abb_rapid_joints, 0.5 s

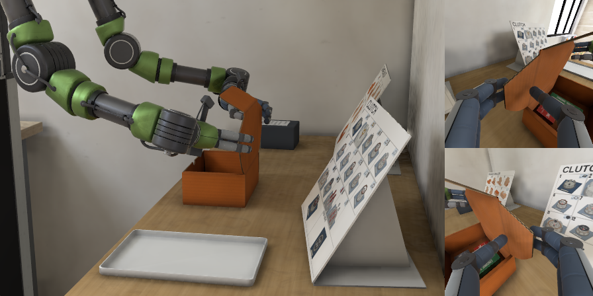R joints 16 18 60 73 -102 -7, 631 -144 1047, 64 72 -27, 76 -65 3, 35, tips 0 -27 145, 12 25 146, -12 25 147. L joints 17 14 65 74 -100 -5, 624 151 1048, 68 -68 -28, -71 -70 -3, 34, tips 0 26 145, 12 -25 147, -12 -25 146. Torso joints 824. Base. Camera 904 -1536 1367, -21 95 -23, 98 22 -1
T_ROB_R: MoveAbsJ [15.8,18.0,59.6,73.2,-102.0,-7.2], vmax, fine, tool0;
T_ROB_R: g_MoveTo 35.4;
T_ROB_R: Set_thumb [0.0,-27.3,145.0];
T_ROB_R: Set_index [11.5,25.4,146.5];
T_ROB_R: Set_middle [-11.5,24.9,146.6];
T_ROB_L: MoveAbsJ [16.6,14.3,65.2,74.1,-99.7,-4.5], vmax, fine, tool0;
T_ROB_L: g_MoveTo 33.9;
T_ROB_L: Set_thumb [0.0,26.2,145.4];
T_ROB_L: Set_index [11.5,-24.6,146.8];
T_ROB_L: Set_middle [-11.5,-24.9,146.4];
Set_torso [824.5];
Set_base [0.0,0.0,0.0];

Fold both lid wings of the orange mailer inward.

T_ROB_R: g_MoveTo 19.8;
T_ROB_R: Set_thumb [0.0,-19.8,144.9];
T_ROB_R: Set_index [11.5,16.2,146.4];
T_ROB_R: Set_middle [-11.5,15.7,146.6];
T_ROB_L: g_MoveTo 16.5;
T_ROB_L: Set_thumb [0.0,16.8,145.4];
T_ROB_L: Set_index [11.5,-15.4,146.8];
T_ROB_L: Set_middle [-11.5,-15.6,146.4];
Set_base [0.0,0.1,0.0];
